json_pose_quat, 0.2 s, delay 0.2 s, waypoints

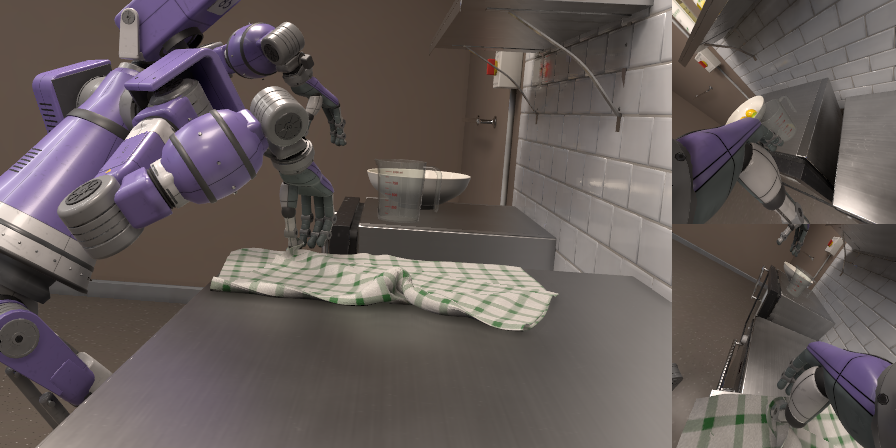R 151 -442 933, 0 0 -100, 94 35 0, 23, tips 15 27 125, 21 66 126, 4 65 125, -13 64 121. L 475 -96 1074, 0 0 -100, -100 0 0, 96, tips 15 12 123, 21 -106 124, 4 -106 125, -13 -107 122. Camera -613 -1390 1144, 66 74 -15, 75 -66 6
{"right": {"position": [0.151, -0.442, 0.933], "rotation": [0.002, -0.568, -0.823, -0.001], "gripper": 0.023, "thumb": [0.015, 0.027, 0.125], "index": [0.021, 0.066, 0.126], "middle": [0.004, 0.065, 0.125], "ring": [-0.013, 0.064, 0.121]}, "left": {"position": [0.475, -0.096, 1.074], "rotation": [0.000, 0.708, -0.707, 0.000], "gripper": 0.096, "thumb": [0.015, 0.012, 0.123], "index": [0.021, -0.106, 0.124], "middle": [0.004, -0.106, 0.125], "ring": [-0.013, -0.107, 0.122]}}

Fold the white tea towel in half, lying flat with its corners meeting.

{"right": {"position": [0.158, -0.435, 0.938], "gripper": 0.032, "thumb": [0.015, 0.021, 0.125], "index": [0.021, 0.073, 0.126], "middle": [0.004, 0.073, 0.125], "ring": [-0.013, 0.073, 0.121]}}
